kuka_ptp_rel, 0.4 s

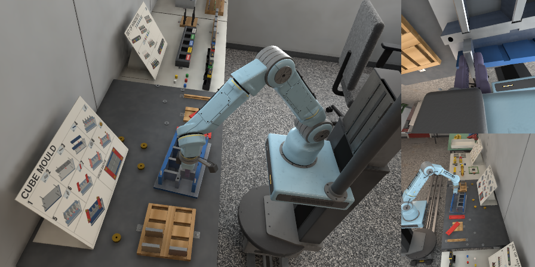R joints -22 37 6 99 -18 51 24, 530 237 84, 0 1 -100, -12 -99 -1, 9. Torso joints 473. Base. Camera 511 857 928, -1 -70 -71, -99 -8 10

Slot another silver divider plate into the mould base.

PTP_REL {A1 -0.24, A2 2.38, A3 -0.34, A4 0.94, A5 0.84, A6 -4.02, A7 1.48}
GRIP(22.5)
